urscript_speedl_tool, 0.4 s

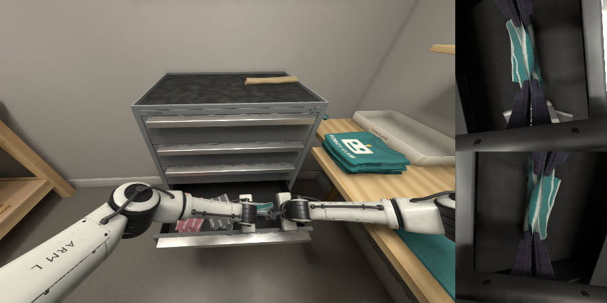R 212 665 362, -4 88 47, -5 -47 88, 4. L 94 665 356, 15 87 47, 5 47 -88, 3. Base. Head -3 40. Camera 1177, 0 64 77, 100 0 0

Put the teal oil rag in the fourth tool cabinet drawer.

speedl(in_tool([-0.002, -0.061, 0.022, 0.26, 0.00, 0.00]), a=5) # right
rq_move(247) # right
speedl(in_tool([-0.005, 0.061, 0.021, -0.25, -0.01, -0.04]), a=5) # left
rq_move(248) # left
set_base([0.000, 0.000, 0.000])
set_head([0.00, 0.00])
